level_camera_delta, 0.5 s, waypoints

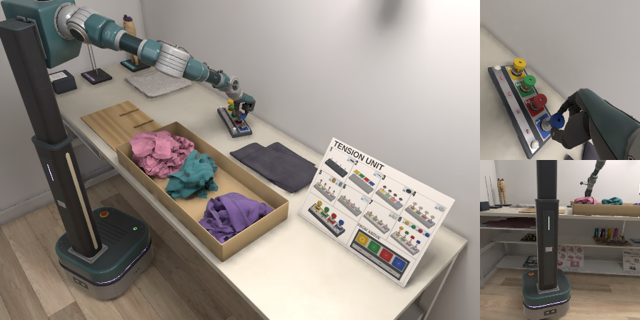R 11 932 1571, 0 100 -1, 69 1 73, 15, tips 15 27 124, 15 68 125, 7 45 63, -10 42 56, -22 41 51. Base. Camera 1827, 0 60 80, 100 0 0

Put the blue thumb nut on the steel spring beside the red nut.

R500499502500500500485t501517496i502482495m500499500r499500500l501499501 B500500500
